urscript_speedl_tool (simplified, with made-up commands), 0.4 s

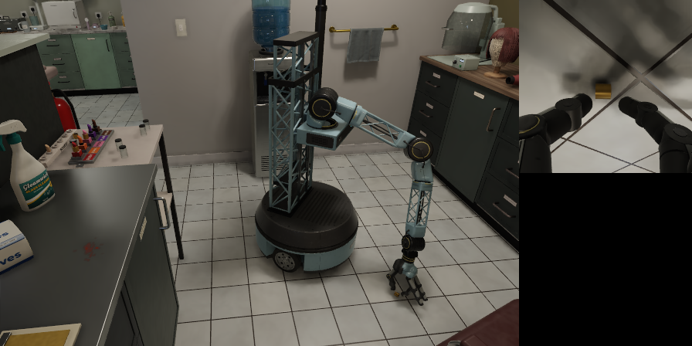R 698 1439 1262, -15 97 -20, 69 -4 -72, 31, tips 0 -28 176, 30 123 159, 0 26 178, -30 125 157. Base. Camera 1486, -1 50 87, 100 2 0

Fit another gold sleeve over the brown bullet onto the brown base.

speedl(in_tool([0.006, -0.007, 0.033, 0.00, 0.00, 0.00]), a=5)
rq_move(202)
set_thumb([0.000, 0.000, 0.000])
set_index([0.000, 0.000, 0.000])
set_middle([0.000, 0.000, 0.000])
set_ring([0.000, 0.000, 0.000])
set_base([0.000, 0.000, 0.000])
